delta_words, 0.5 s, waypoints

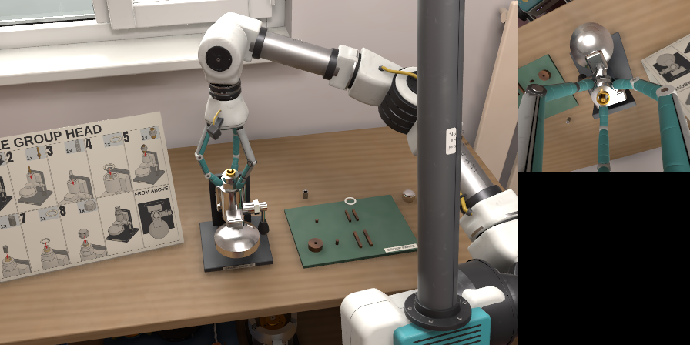R -72 739 936, 0 100 0, -73 0 68, 34, tips 0 -24 200, 19 11 200, -20 12 200. Base. Camera 928, -1 61 79, 100 2 0

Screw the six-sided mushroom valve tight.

R right 0 cw 47 close 19t500526491i471484488m530482487 B500500500
